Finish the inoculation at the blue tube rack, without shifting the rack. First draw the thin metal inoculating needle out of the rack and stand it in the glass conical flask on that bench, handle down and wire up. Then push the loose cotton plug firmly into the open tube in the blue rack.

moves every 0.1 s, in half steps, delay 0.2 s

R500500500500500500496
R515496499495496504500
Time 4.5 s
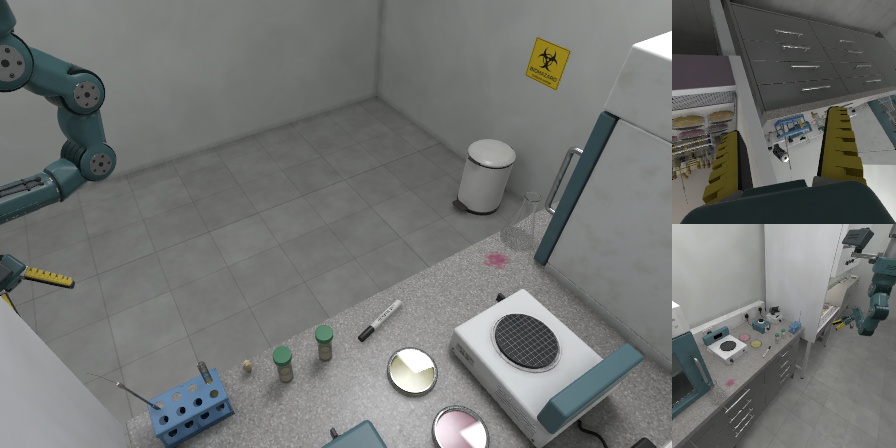C544 R349685380574560471546487588092e355644455

R535488496486492509491
R559478493478486516500
R582470491470480522489
R593464492465478526500
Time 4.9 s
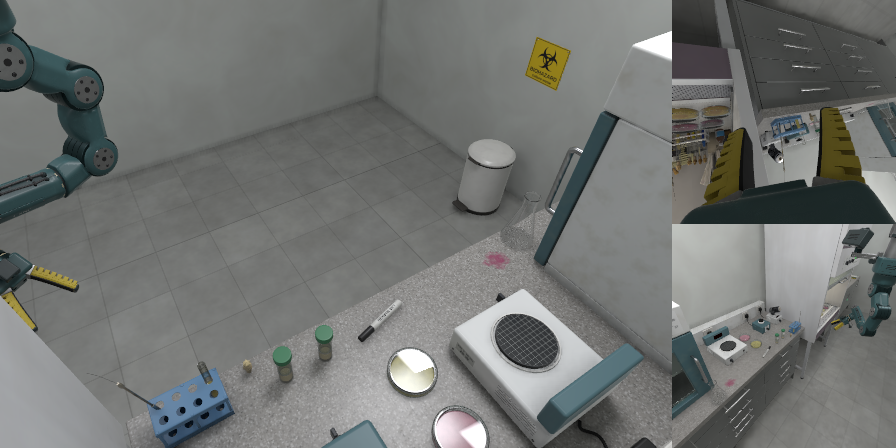C544 R354683379572562470542495591081e355643458

R588464491463476526500
R582466491463476528491
R575468490465478532500
R569468492466478534489
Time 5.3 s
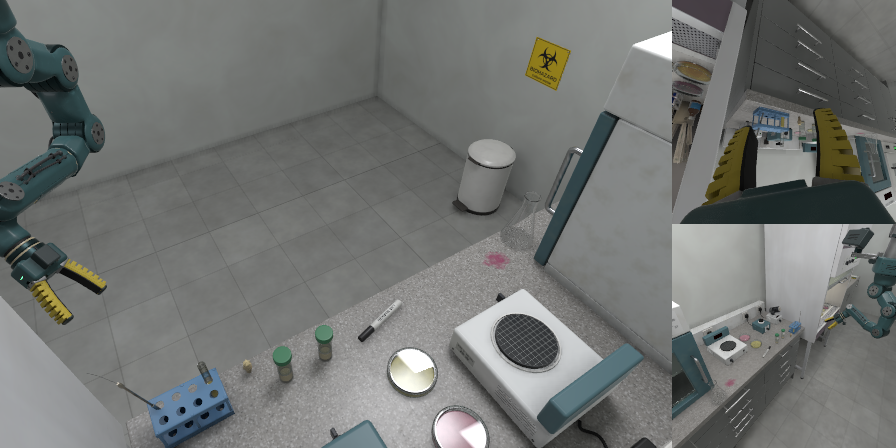C544 R374676377565568465523526594069e344638472

R568468488465476538500
R568468488462474542492
R565468485463474545500
R558470485469474550493
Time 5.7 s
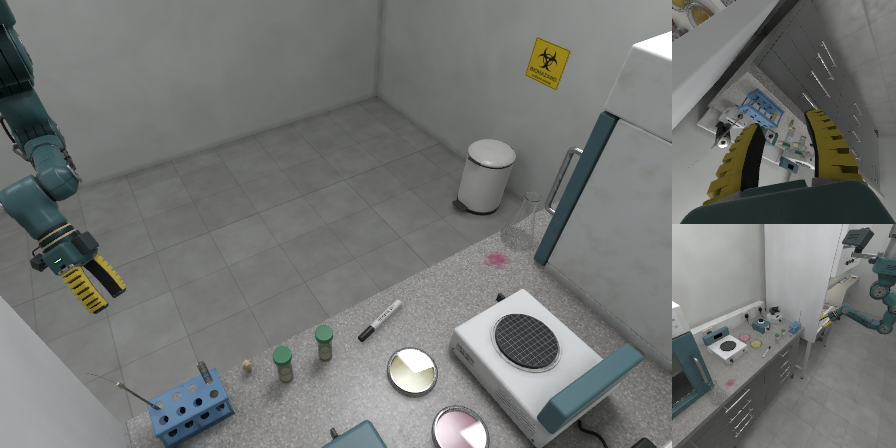C544 R389669375551575457494552585053e324637466

R554472480474474552500
R547474478477476553496
R545476477478476555500
R542478476482474556500
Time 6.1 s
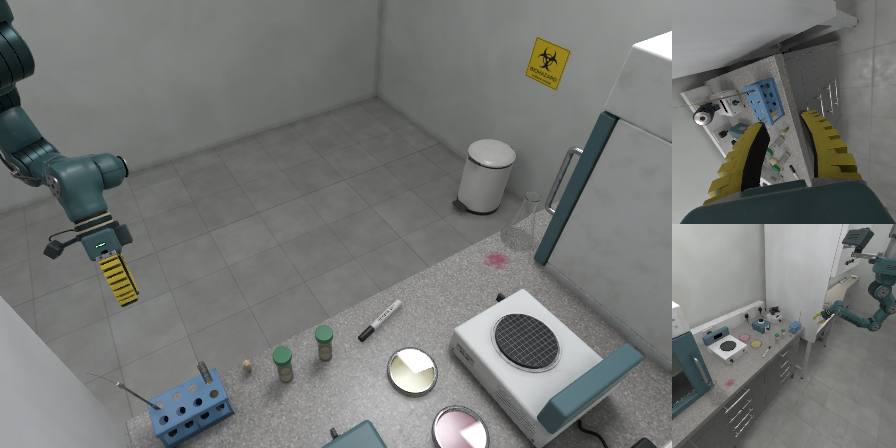C544 R402663371531580448456560567042e329642448

R540478475486474556500
R535480472492474558500
R530482466494474560500
R526484454493476558495
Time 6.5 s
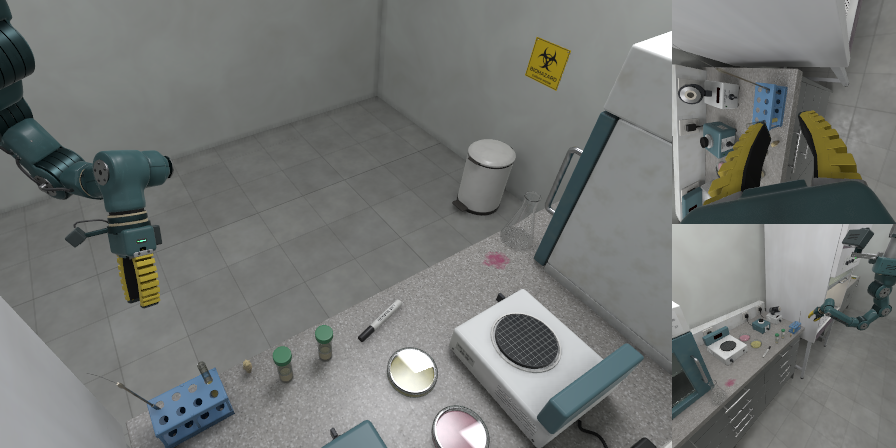C544 R411658365506581441422541547041e348642437

R522488439489478545500
R521490424484478527495
R514492429484482514500
R510496445487488505500
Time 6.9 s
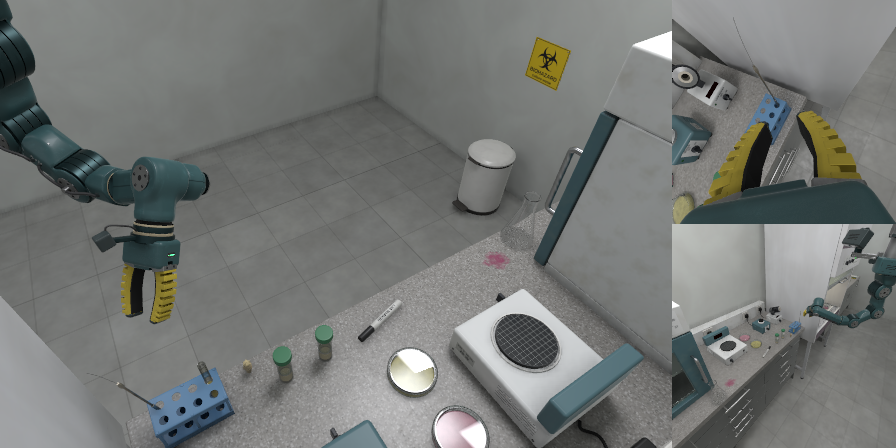C544 R417655354487575435405509530035e366638430

R504500471494494500500
R501502491
hold
hold
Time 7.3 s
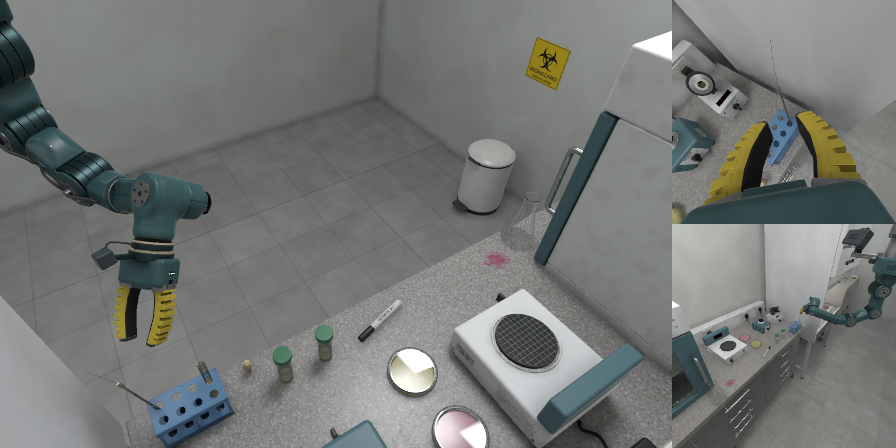C544 R419653344488570429403506522035e369637426

R498506494490500502497
R497514486480500503500
R494522479468502505496
R494524472460504508492
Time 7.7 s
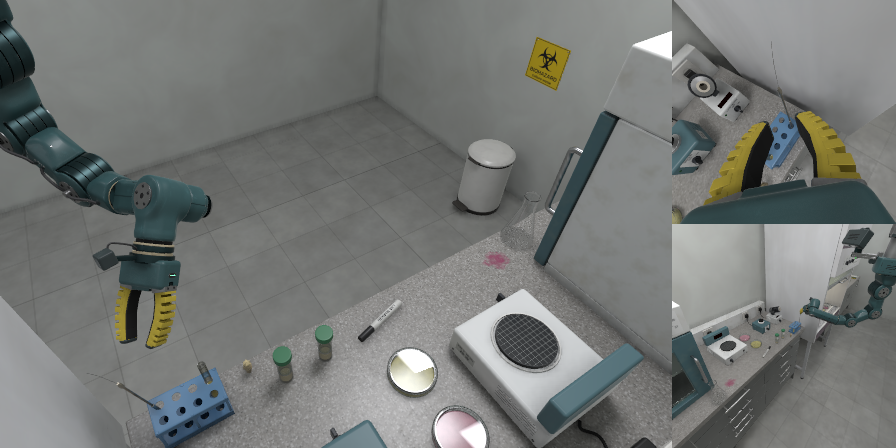C544 R418655343488566426403507522033e369637427

R493526470457502509500
R495526470454502508496
R494524472458502507500
R497518474466500506496
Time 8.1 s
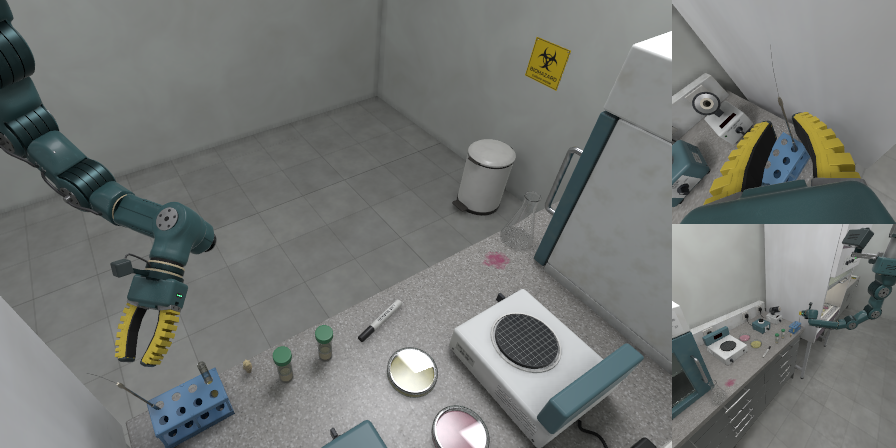C544 R417660336482540410403507522024e366642428

R495514474478500504500
R494510472488500502496
R494506472
R493502475
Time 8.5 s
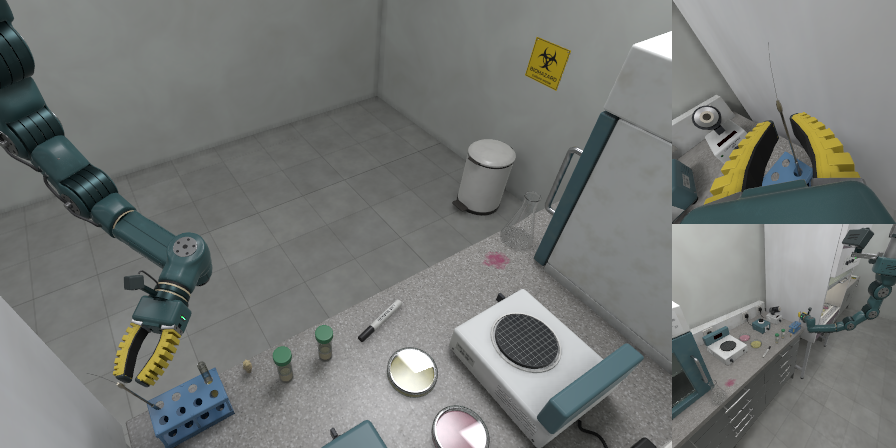C544 R416664330480519404403508522019e366645426

R495500485
hold
hold
R503500501
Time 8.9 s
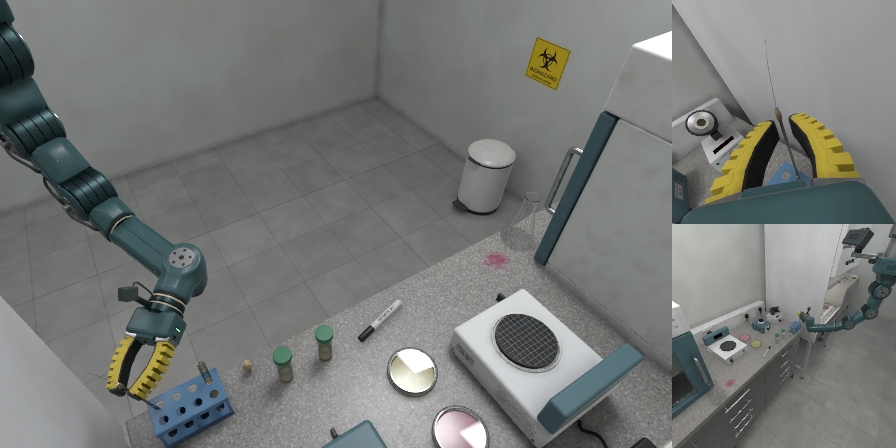C544 R415664326480518404403508522018e367645424

R503500501500500500482
R503500501
hold
hold
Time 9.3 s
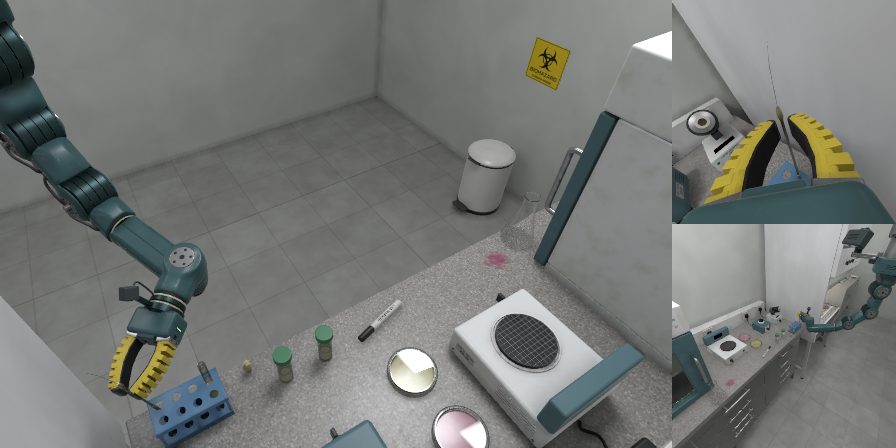C544 R415664326480518404403508522010e367645424

hold
hold
R502478506497500503500
R506456511492500507500
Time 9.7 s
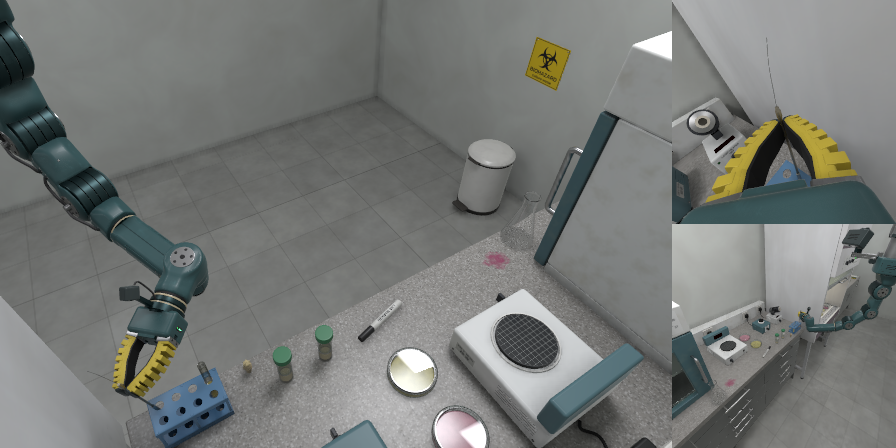C544 R415664326480518404403508522000e368645424

R511444513490500508500
R511436513488500509500
R511434513490500508500
R507434514490500508500
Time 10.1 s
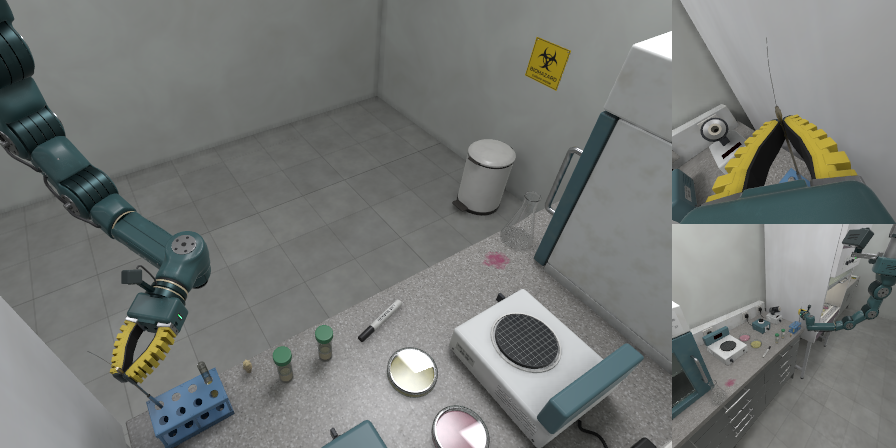C544 R417654329480512403402504521000e367645425

R503424509494500507500
R501414508
R507408514
R519412523500498500500
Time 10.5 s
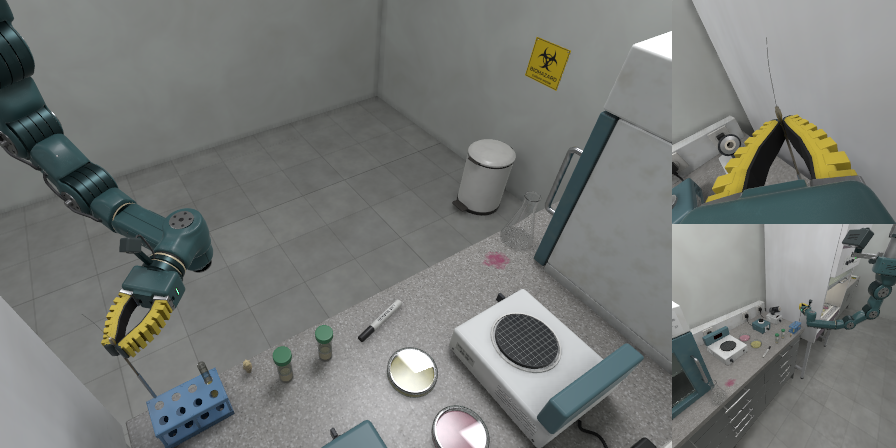C544 R418638331480505402402500520000e368643425

R541436532499486498500
R563466539500472500500
R580490545498464501500
R592496549497462499500
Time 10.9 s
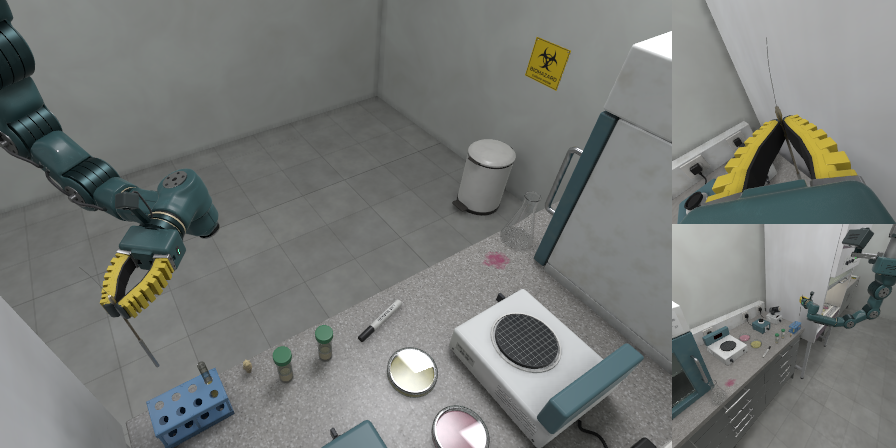C544 R425622337487506401401500513000e370640426

R596502552500464500500
R596502552500464500500
R596502552500462500500
R596502552500462500500
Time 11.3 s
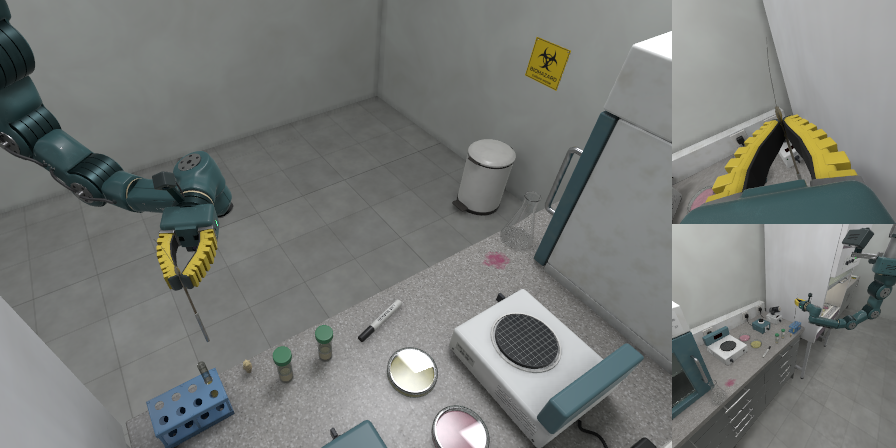C544 R445621348514505401401500486000e371640430

R596502552500462500500
R596502552500462500500
R596502554502462499500
R596500554502462499500
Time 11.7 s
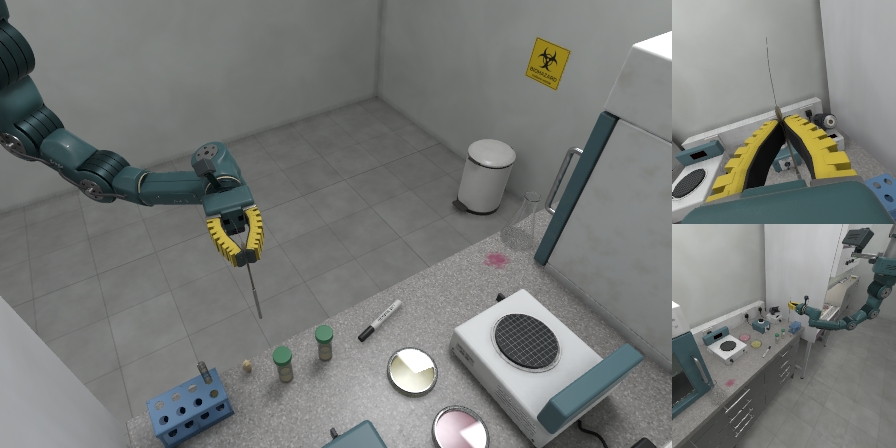C544 R467621360541505409409500459000e375640432

R596502554501462502500
R593502551501462502500
R589502551500464500500
R580504545500468500500
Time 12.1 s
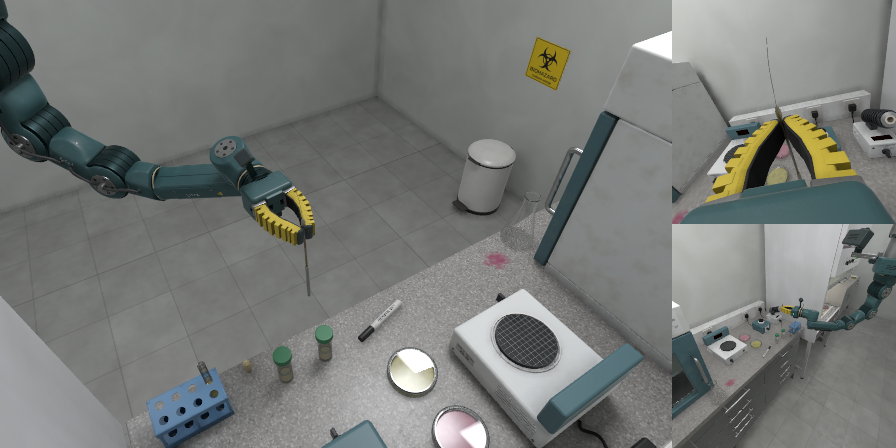C544 R488621372564505423423500436000e381637433

R562502535500474500500
R542502523500482500500
R521502511
R505502502502496499500
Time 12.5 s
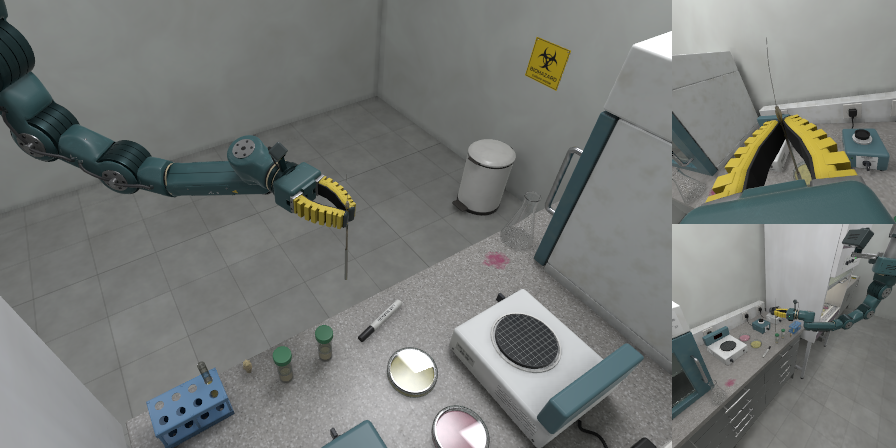C544 R504621381579505438438500421000e388634432

hold
hold
R502498499
B501504500
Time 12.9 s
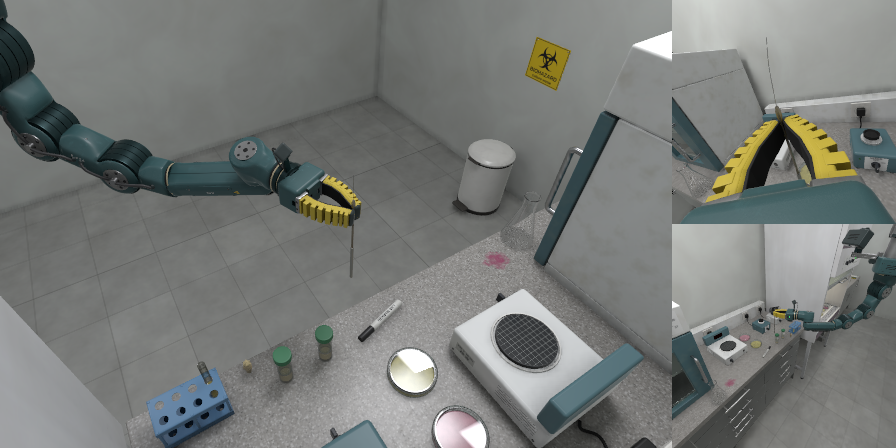C544 R505622382581505441441501419000e389633432

R500500500 B502511500
B504520500
B506528500
B507535500
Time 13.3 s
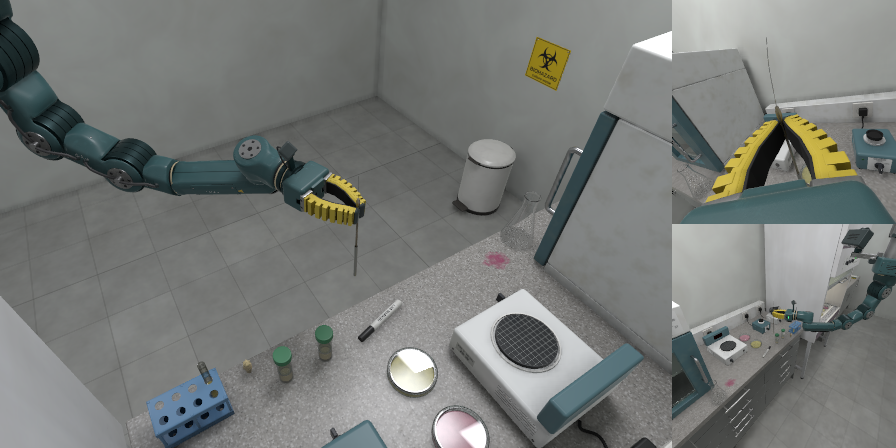C544 R508622383581505441441501419000e391633433

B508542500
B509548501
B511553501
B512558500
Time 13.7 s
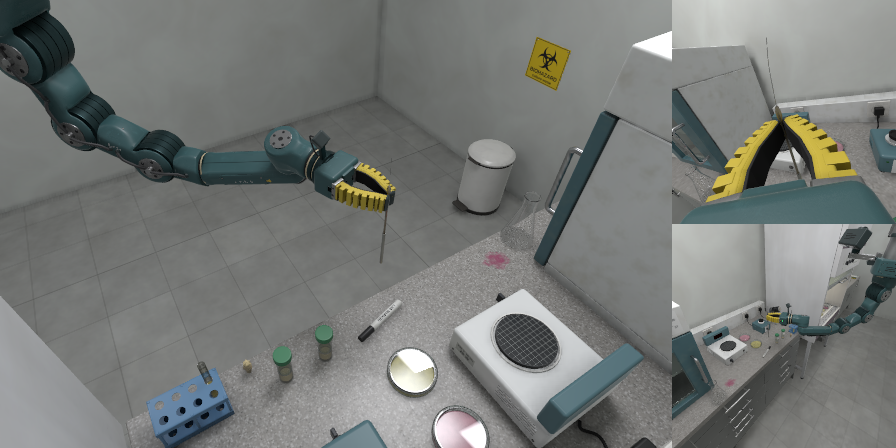C544 R523622392581505441441501419000e404633441

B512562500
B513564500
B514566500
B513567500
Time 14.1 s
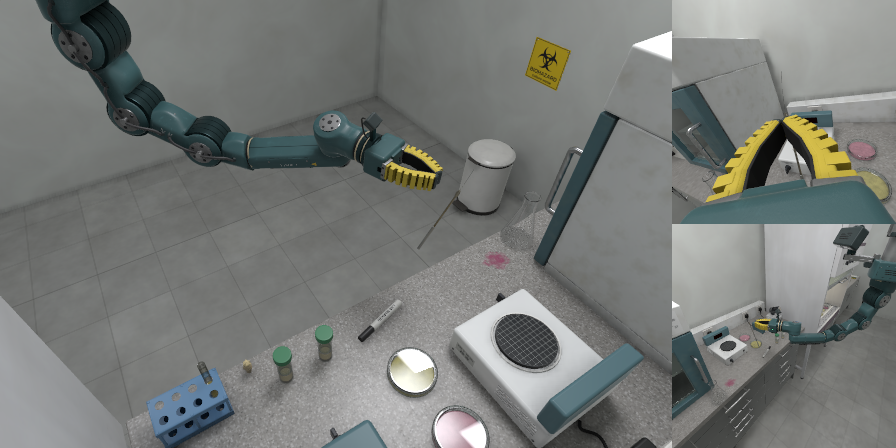C544 R546622406581505441441501419000e426633455

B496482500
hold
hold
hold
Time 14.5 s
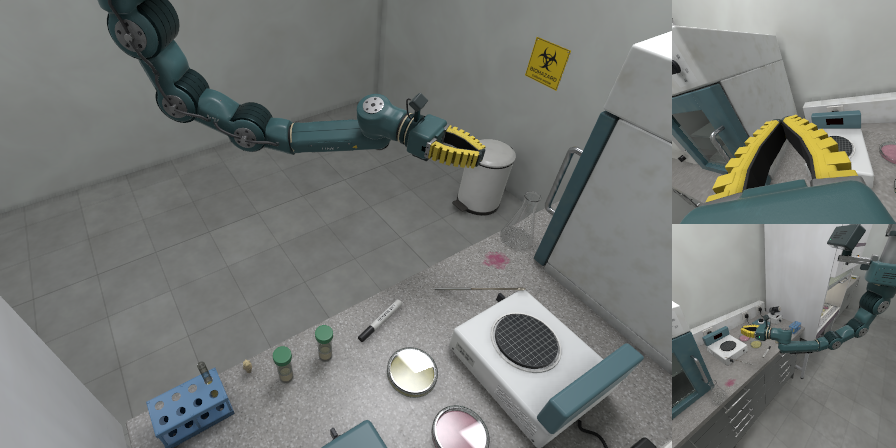C544 R559618414581504441441502419000e444633465

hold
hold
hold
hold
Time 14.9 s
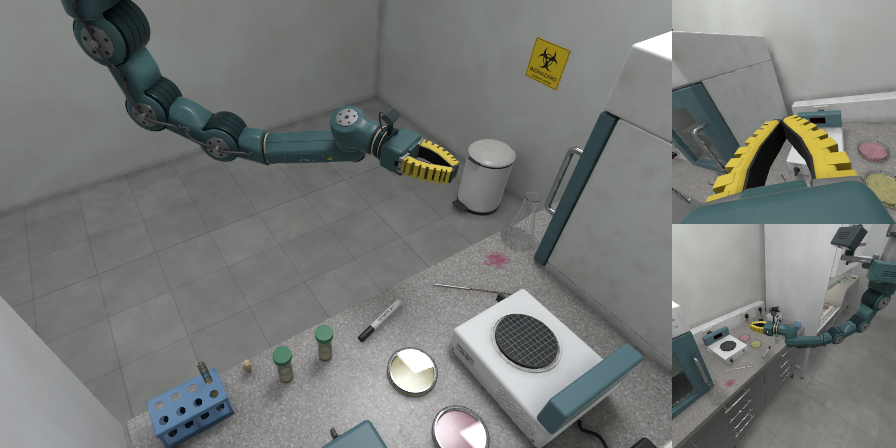C544 R551622409581505441441501419000e435633459

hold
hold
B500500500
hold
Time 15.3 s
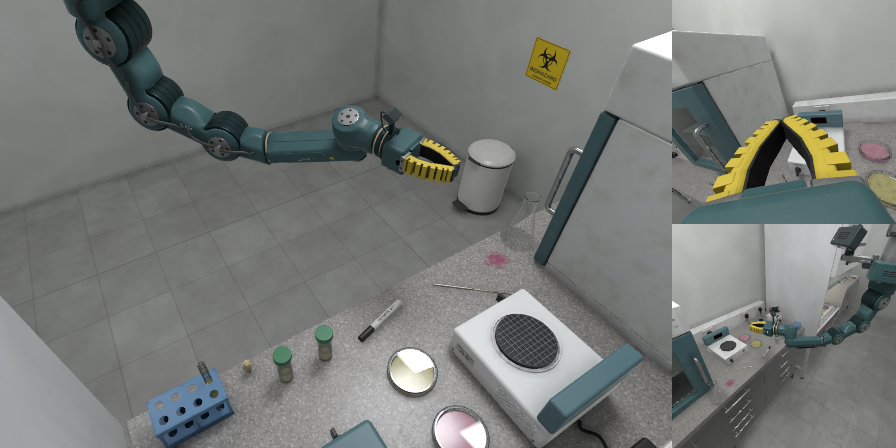C544 R552621410581505441441501419000e435633460

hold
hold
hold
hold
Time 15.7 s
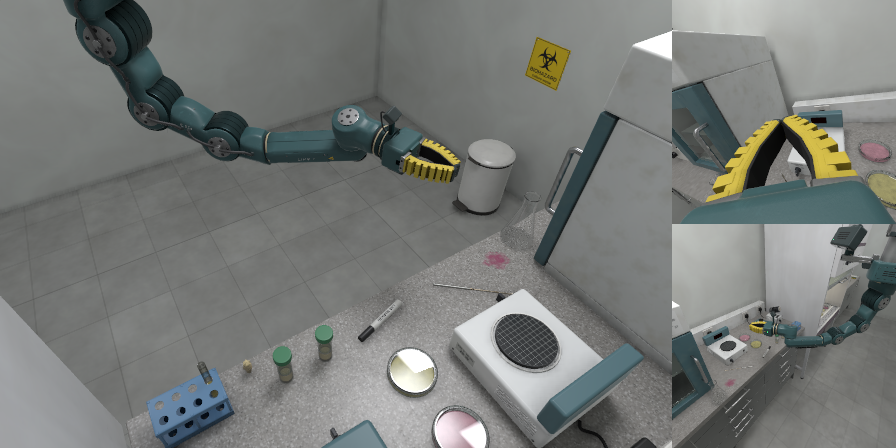C544 R552621410581505441441501419000e435633460

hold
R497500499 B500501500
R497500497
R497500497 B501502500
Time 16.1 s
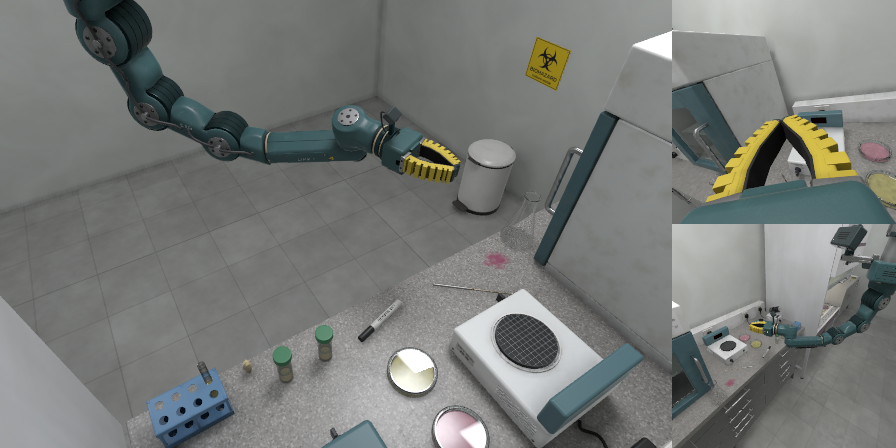C544 R552621409581505441441501419000e435633460

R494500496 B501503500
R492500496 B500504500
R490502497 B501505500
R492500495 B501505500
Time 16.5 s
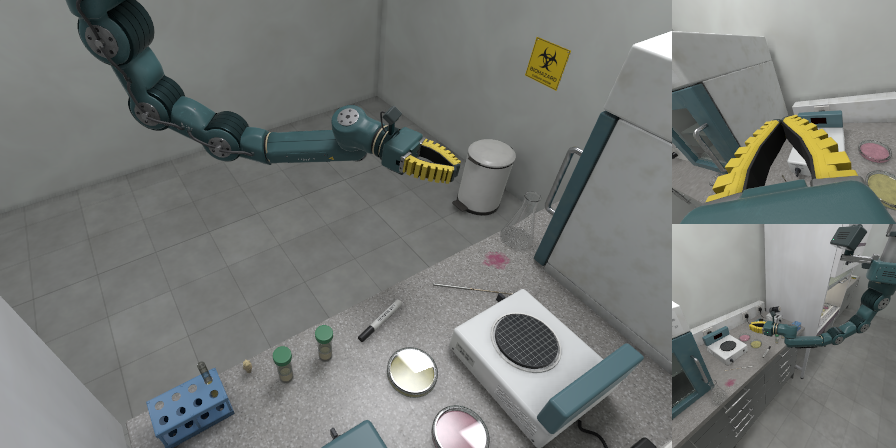C544 R552621409581505441441501419000e435634460

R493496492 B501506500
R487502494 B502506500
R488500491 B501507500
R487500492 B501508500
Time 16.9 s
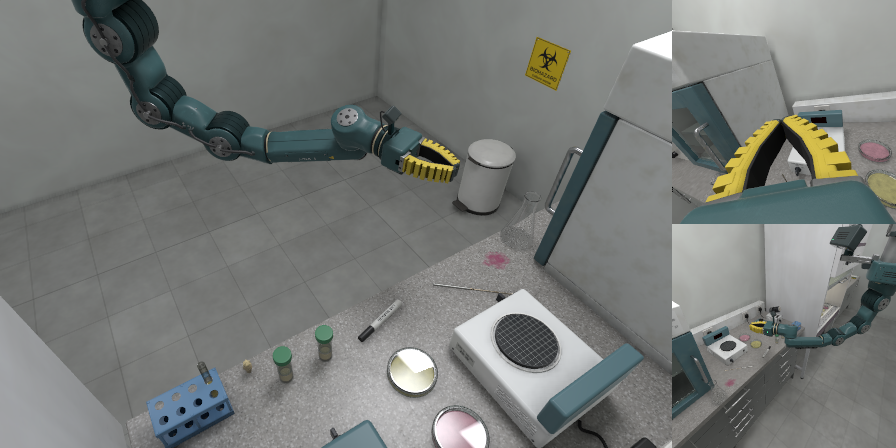C544 R552621409581505441441501419000e436634461

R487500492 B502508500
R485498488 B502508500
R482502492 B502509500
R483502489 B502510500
